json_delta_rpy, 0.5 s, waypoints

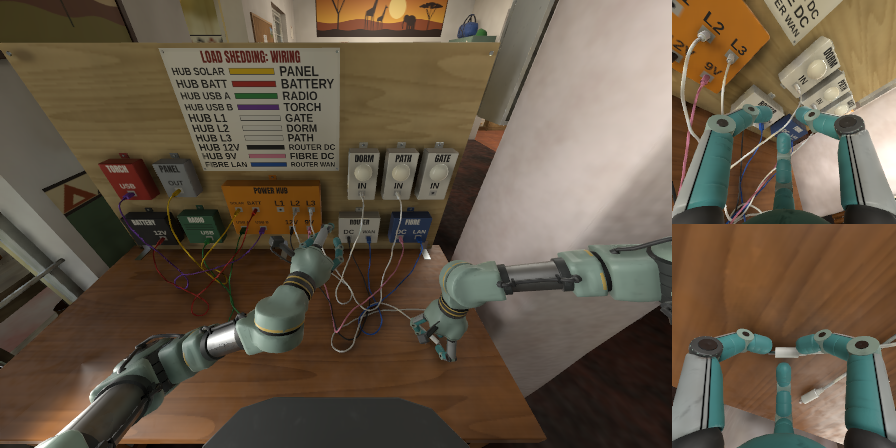R 410 -260 7, 0 0 -100, 99 11 0, 30, tips 0 -23 133, 20 12 133, -20 11 133. L 541 18 259, 95 -31 0, -5 -16 98, 32, tips 0 24 147, 21 -12 146, -21 -12 147. Base. Head 0 36. Camera 113 -1 607, 81 0 -59, 0 -100 0

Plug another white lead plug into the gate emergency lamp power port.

{"right": {"position": {"x": -0.5, "y": 1.0, "z": -10.7}, "rotation": {"roll": 0.1, "pitch": -0.1, "yaw": 0.0}, "grip": 0.18, "thumb": {"thumb_x": 0.0, "thumb_y": 4.3, "thumb_z": -0.5}, "index": {"index_x": -4.2, "index_y": -2.1, "index_z": -0.3}, "middle": {"middle_x": 4.1, "middle_y": -2.1, "middle_z": -0.5}}, "left": {"position": {"x": -0.2, "y": 0.1, "z": 0.1}, "grip": 0.22, "thumb": {"thumb_x": 0.0, "thumb_y": -0.4, "thumb_z": 0.3}, "index": {"index_x": 0.0, "index_y": -0.1, "index_z": 0.0}, "middle": {"middle_x": 0.1, "middle_y": 0.7, "middle_z": 0.4}}, "base": {"forward": 0.0, "left": -0.1, "turn_left": 0.0}}
